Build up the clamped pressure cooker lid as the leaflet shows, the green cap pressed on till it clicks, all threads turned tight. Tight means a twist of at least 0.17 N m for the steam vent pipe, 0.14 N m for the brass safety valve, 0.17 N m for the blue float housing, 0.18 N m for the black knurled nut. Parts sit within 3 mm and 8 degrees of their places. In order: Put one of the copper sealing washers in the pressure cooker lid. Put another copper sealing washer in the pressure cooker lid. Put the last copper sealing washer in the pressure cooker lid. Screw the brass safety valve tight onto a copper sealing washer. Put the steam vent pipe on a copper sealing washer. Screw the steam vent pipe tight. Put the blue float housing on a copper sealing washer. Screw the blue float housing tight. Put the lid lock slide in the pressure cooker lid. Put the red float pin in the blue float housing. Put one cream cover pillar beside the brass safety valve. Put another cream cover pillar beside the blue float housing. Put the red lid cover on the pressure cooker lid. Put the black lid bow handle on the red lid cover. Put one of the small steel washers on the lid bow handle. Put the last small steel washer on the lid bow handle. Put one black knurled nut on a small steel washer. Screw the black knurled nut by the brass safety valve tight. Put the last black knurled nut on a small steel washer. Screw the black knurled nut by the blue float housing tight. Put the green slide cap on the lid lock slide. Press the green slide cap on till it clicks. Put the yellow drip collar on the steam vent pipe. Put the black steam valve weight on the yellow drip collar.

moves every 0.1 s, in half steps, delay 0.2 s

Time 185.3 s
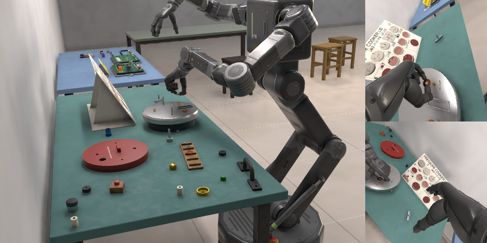C520 R478564740500600500419500441096t515488623i521606624m504606625r487607622l472604602e542547810 L488626680500600500573500432009t518470607i518438608m506455565r490458557l478459552e547590597

L502498497500500500500
L501502498
L503518500
L506536499t499497497r500499500
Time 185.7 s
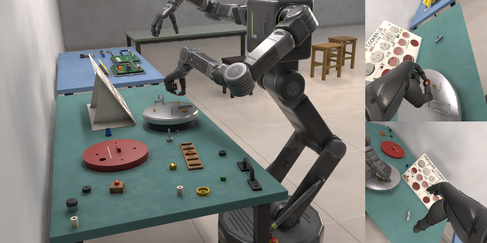C520 R478564740500600500419500441096t515488623i521606624m504606625r487607622l472604602e542547810 L488626680500600500573500432009t518470607i518438608m506455565r490458557l478459552e547590598

L504540498
L502534497
L501522498
L501512498
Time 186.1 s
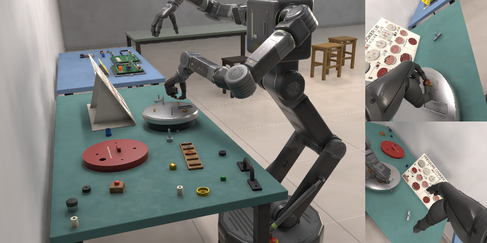C520 R478564740500600500419500441096t515488623i521606624m504606625r487607622l472604602e542547810 L488632680500600500573500432009t518470607i518438608m506455565r490458557l478459552e549593598

L501510498
L500512497
hold
hold
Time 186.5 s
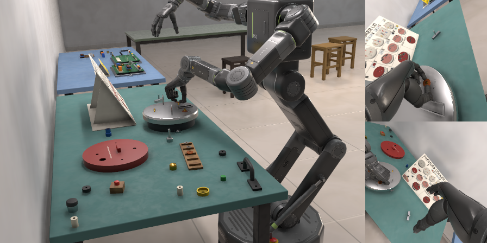C520 R478564740500600500419500441096t515488623i521606624m504606625r487607622l472604602e542546810 L488636680500600500573500432009t518470606i518438608m506455565r490458557l478459552e550594599

hold
L501502498
L501504498t499498499i500503499
Lt500499500i500501500
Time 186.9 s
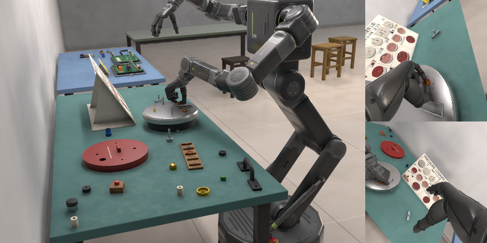C520 R478564740500600500419500441096t515488623i521606624m504606625r487607622l472604602e542546810 L488637680500600500573500432009t518470606i518438608m506455565r490458557l478459552e550595599

Lt500501500i500499500
Lt500502500
Lt500503500i500498500
Lt500504500i500495500m500501502r500501502l500501501
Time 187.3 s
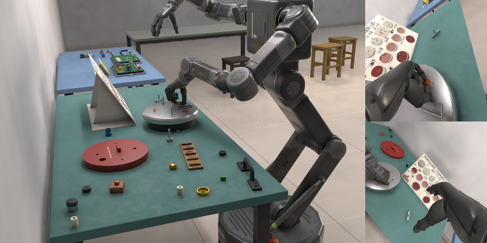C520 R478564740500600500419500441096t515488623i521606624m504606625r487607622l472604602e542546810 L488637680500600500573500432009t518470607i518437608m506455565r490458557l478459552e550595599

Lt499505500i499493500m500501505r500502503l500500503
Lm500500506r500502504l500500503
Lm500500506r500502504l500501503
Lm500500504l500501503
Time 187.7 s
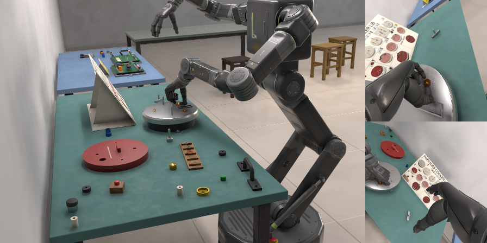C520 R478564740500600500419500441096t515488623i521606624m504606625r487607622l472604602e542546810 L488637680500600500573500432017t517476607i517431608m506456568r490459560l478459554e550595599

L504498498i500500499m500501503r500500502l500500502
Lr500500502l500500502
hold
Lr500499502l501501502
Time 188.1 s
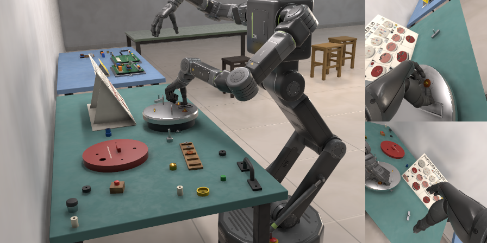C520 R478564740500600500419500441096t515488623i521606624m504606625r487607622l472604602e542547810 L488637680500600500573500432019t517477607i517430608m506457574r490460564l478460557e550595599

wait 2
L502472497
L507448490
L525446461500504500500
L544468425500508500500e531478426
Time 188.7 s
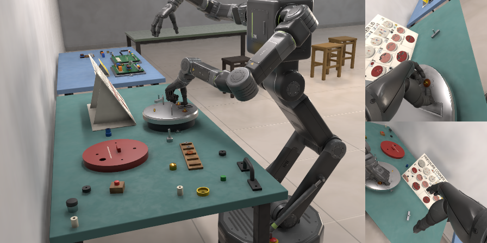C520 R478564740500600500419500441096t515488623i521606624m504606625r487607622l472604602e542547810 L488636680500600500573500432019t517477607i517430607m506457574r490460566l479461559e550595598

L550482400500510500500
L548488391501510498500
L540496390501510498500
L533498387500512500500
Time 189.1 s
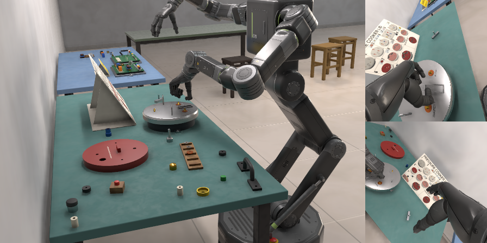C520 R478564740500600500419500441096t515488623i521606624m504606625r487607622l472604602e542546810 L495628668499600500570501429019t517477607i517430607m506457574r490460566l479461559e555590585

L528500386498512499500
L525500384500510497500
L521504386501510498500
L516506382500510500500
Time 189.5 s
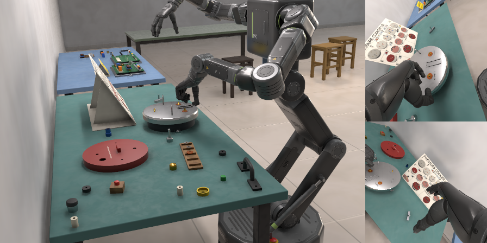C520 R478564740500600500419500441096t515488623i521606624m504606625r487607622l472604602e542546810 L502628645499600500565500424019t517477607i517430607m506457574r490460566l479461559e569585569

L511506383500510500500
L506508382500510500500
L502510381500512500500
L498514383498512499500
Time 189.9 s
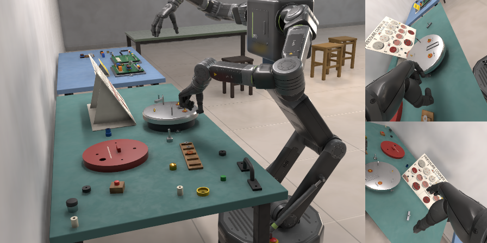C520 R478564740500600500419500441096t515488623i521606624m504606625r487607622l472604602e542546810 L505629622499600500559500420019t517477607i517430607m506457574r490460566l479461559e583579559

L492516384498510499500
L488518386500510500500
L484522392500510500500
L479528402500510500500
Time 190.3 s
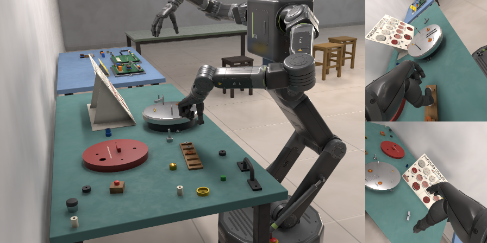C520 R478564740500600500419500441096t515488623i521606624m504606625r487607622l472604602e542546810 L505632599500600500553500415019t517477607i517430607m506457574r490460566l479461559e589576556

L479536424498508499500e468508513
L481538446498506499500e466508515
L488526473
L496510492499502502500
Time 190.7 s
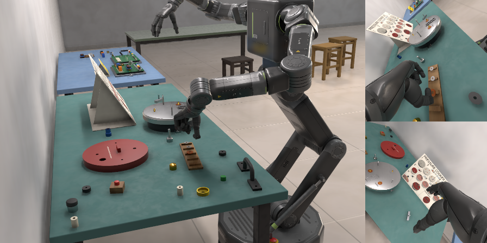C520 R478564740500600500419500441096t515488623i521606624m504606625r487607622l472604602e542546810 L501637579500600501548501412019t517477607i517430607m506457574r490460566l479461559e585577557

L501500498
hold
hold
L500514500
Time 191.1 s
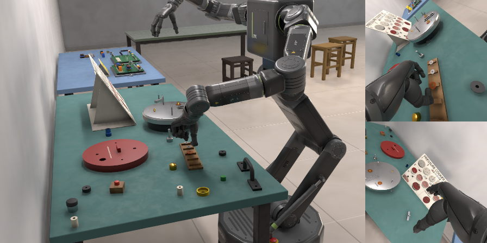C520 R478564740500600500419500441096t515488623i521606624m504606625r487607622l472604602e542546810 L499641576500600500546500411019t517477607i517430607m506457574r490460566l479461559e582578559

L498528499
L500538500
L500536500
L502530501
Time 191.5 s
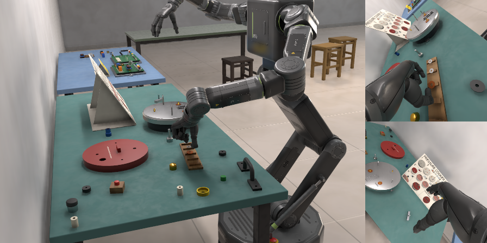C520 R478564740500600500419500441096t515488623i521606624m504606625r487607622l472604602e542546810 L499644575500600500546500411019t517477607i517430607m506457574r490460566l479461559e582579559

L500520500
L501510498
hold
L502500501
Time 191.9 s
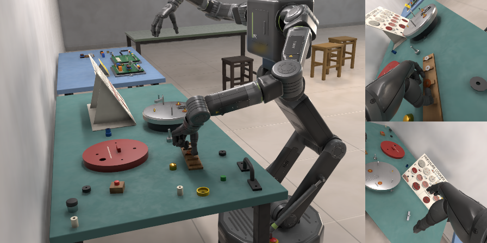C520 R478564740500600500419500441096t515488623i521606624m504606625r487607622l472604602e542546810 L499650575500600500546500411019t517477607i517430607m506457574r490460566l479461559e581582561

Lt500497499i500503500
Lt501495500i501505501
Li501505500
Li501505500
Lt500498500i500505500
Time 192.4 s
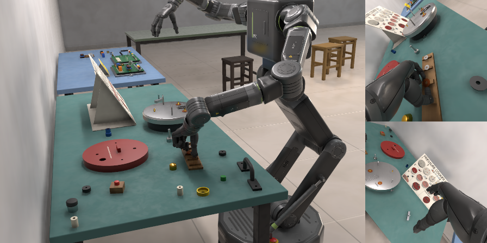C520 R478564740500600500419500441096t515488623i521606624m504606625r487607622l472604602e542546810 L499651576500600500546500411015t517474606i517432608m506457574r490460566l479461559e581582561

Lt500498500i500505500
Li500501500
Lt500500499i500502499
Lt500498498i501503498m500500497r500500497l500500497
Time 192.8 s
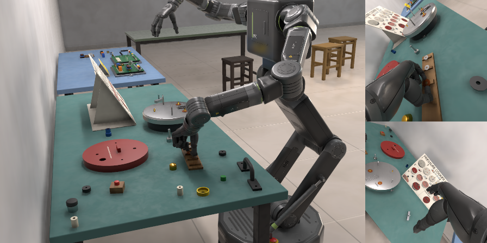C520 R478564740500600500419500441096t515488623i521606624m504606625r487607622l472604602e542546810 L499651576500600500546500411009t517471607i518438608m507457574r490460566l479461559e581582561

hold
Lt501496499i501504499m500500497r500500497
Lt500497499m500500497r500500497l501499498
Lm500500497l501499498
